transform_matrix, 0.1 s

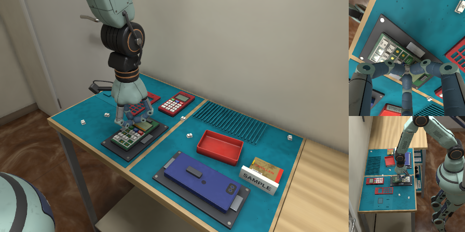R 386 8 50, 1 0 -100, 99 13 1, 9, tips 0 -12 133, 12 8 133, -10 6 132. Base. Camera 34 -376 471, 66 44 -61, 58 -81 4
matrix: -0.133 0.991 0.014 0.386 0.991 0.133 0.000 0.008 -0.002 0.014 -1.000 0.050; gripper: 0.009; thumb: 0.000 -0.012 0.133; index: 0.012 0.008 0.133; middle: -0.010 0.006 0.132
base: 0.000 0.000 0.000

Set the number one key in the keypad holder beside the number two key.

matrix: -0.020 1.000 0.008 0.375 1.000 0.020 0.005 0.016 0.005 0.008 -1.000 0.041; gripper: 0.000; thumb: 0.000 -0.006 0.128; index: 0.001 0.001 0.124; middle: -0.004 0.003 0.128
